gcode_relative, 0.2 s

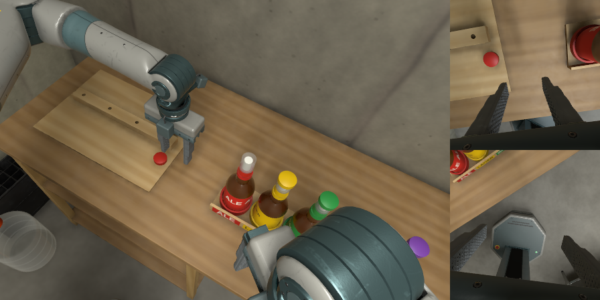R 442 -4 386, 0 0 -100, 0 -100 0, 128. L 438 412 175, 0 0 -100, 63 -78 0, 58. Base. Camera 334 -5 848, 28 48 -83, 92 -37 10

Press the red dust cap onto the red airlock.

T2 G91 G1 X-10.8 Y30.8 Z-31.5 A-0.2 B0.1 C0.0 S57.6
